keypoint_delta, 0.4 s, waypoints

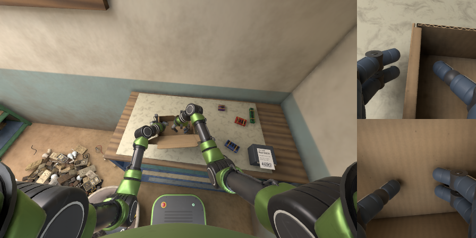R 16 830 462, 0 100 1, 100 0 3, 39, tips 0 -28 146, 12 27 146, -12 29 146. L -132 814 512, -7 70 71, 100 2 8, 39, tips 0 29 145, 12 -27 147, -12 -27 146. Base. Head 0 56. Camera 1718, 0 83 56, 100 0 0

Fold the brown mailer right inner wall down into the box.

R502510498496499500505499500t500499500i500501500m500502502 L482418518544538431536557435t500499500i500500500m500500500 B500500500 E501500
